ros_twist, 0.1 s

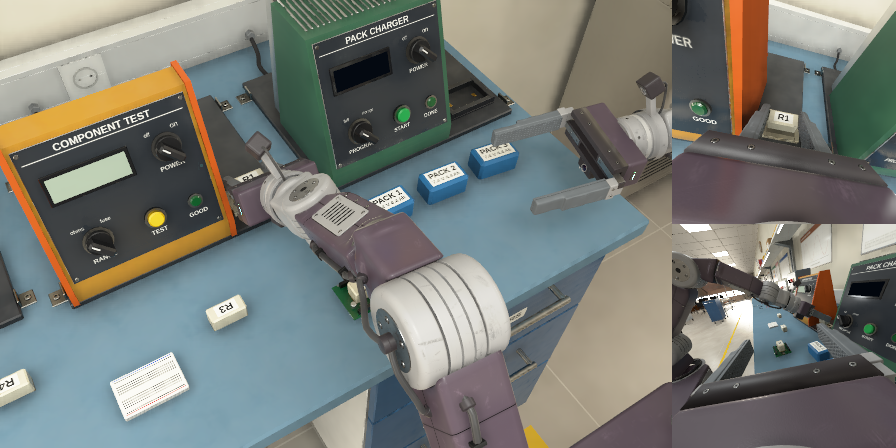R 440 -128 151, 25 97 -7, 97 -25 4, 110. L 688 154 58, 83 0 -56, 0 -100 0, 49. Camera 48 388 793, 53 -32 -78, -51 -86 0

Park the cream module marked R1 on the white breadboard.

right_twist: {linear: {x: 0.000, y: 0.000, z: 0.000}, angular: {x: 0.00, y: 0.00, z: 0.00}}
right_gripper: {position: 0.110}
left_twist: {linear: {x: -0.188, y: 0.005, z: 0.034}, angular: {x: 0.00, y: 0.22, z: 0.00}}
left_gripper: {position: 0.039}
